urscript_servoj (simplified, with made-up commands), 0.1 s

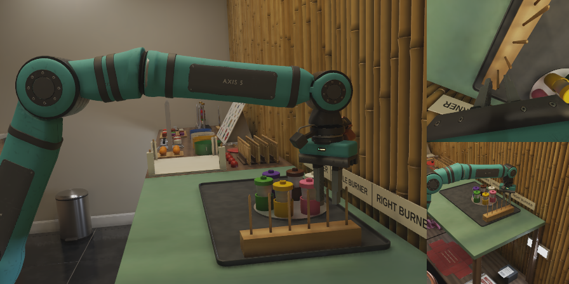R joints -15 21 78 0 81 -45, 838 207 911, 0 0 -100, -87 50 0, 26. Base. Camera 806 -617 1168, -25 96 -15, 97 24 -6
servoj([-0.2616, 0.3627, 1.3640, -0.0038, 1.4150, -0.7890])
rq_move(194)
set_base([0.000, 0.000, 0.0000])

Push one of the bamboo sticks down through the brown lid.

servoj([-0.2601, 0.3589, 1.3696, -0.0004, 1.4069, -0.7909])
rq_move(245)
